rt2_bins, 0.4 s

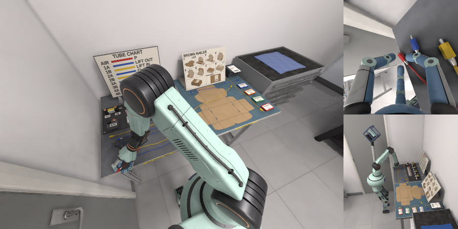R 272 407 22, -31 67 -67, 28 -61 -74, 27, tips 0 -22 147, 18 11 146, -19 10 147. Base. Head -20 53. Camera 38 184 709, 56 -21 -80, -34 -94 0

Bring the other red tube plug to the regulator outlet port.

0 127 131 126 128 128 128 206 128 128 128 128 127 129 128 128 128 128 128 128 128 128
